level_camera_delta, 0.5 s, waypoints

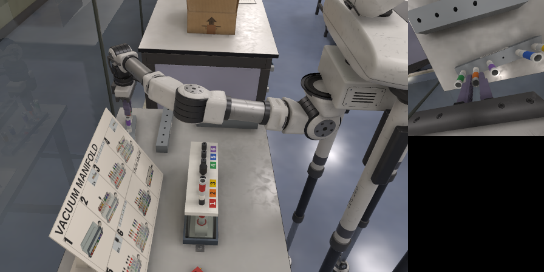R -256 742 1030, 0 100 0, -3 0 -100, 14. Base. Camera 827, 2 64 77, 100 -3 0

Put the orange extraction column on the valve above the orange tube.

R523398463500500500486 B500500500
